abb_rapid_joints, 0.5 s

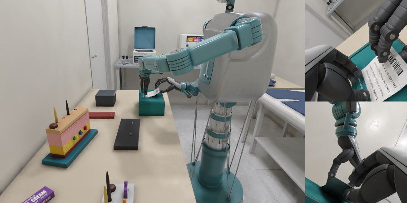R joints -6 15 -55 104 -103 -58 106, 385 -52 927, 88 4 -47, 47 -10 88, 15, tips 15 31 125, 21 61 125, 5 61 125. L joints 73 17 -90 83 79 -45 -15, 463 -45 910, 0 0 -100, -21 98 0, 26, tips 15 -27 124, 21 -67 126, 4 -67 125. Torso joints 369. Base. Camera 451 1059 1293, -3 -93 -37, -100 2 3
T_ROB_R: MoveAbsJ [-6.1,14.5,-54.6,104.2,-103.2,-58.5,106.0], vmax, fine, tool0;
T_ROB_R: g_MoveTo 15.3;
T_ROB_R: Set_thumb [15.2,30.9,124.5];
T_ROB_R: Set_index [21.3,61.3,125.0];
T_ROB_R: Set_middle [4.6,61.2,125.0];
T_ROB_L: MoveAbsJ [72.8,17.0,-90.0,82.5,79.0,-45.0,-15.2], vmax, fine, tool0;
T_ROB_L: g_MoveTo 25.7;
T_ROB_L: Set_thumb [15.4,-26.5,124.3];
T_ROB_L: Set_index [20.9,-67.5,125.6];
T_ROB_L: Set_middle [4.3,-67.0,125.4];
Set_torso [369.1];
Set_base [0.0,0.0,0.0];

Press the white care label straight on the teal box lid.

T_ROB_R: MoveAbsJ [-6.4,13.5,-53.7,104.6,-101.0,-57.6,103.8], vmax, fine, tool0;
T_ROB_R: g_MoveTo 15.5;
T_ROB_R: Set_thumb [15.1,31.4,124.2];
T_ROB_R: Set_middle [4.6,60.7,124.6];
T_ROB_L: MoveAbsJ [71.2,16.4,-90.2,80.7,78.8,-43.9,-16.7], vmax, fine, tool0;
T_ROB_L: g_MoveTo 26.0;
T_ROB_L: Set_thumb [15.5,-26.2,124.4];
T_ROB_L: Set_index [20.9,-67.7,125.7];
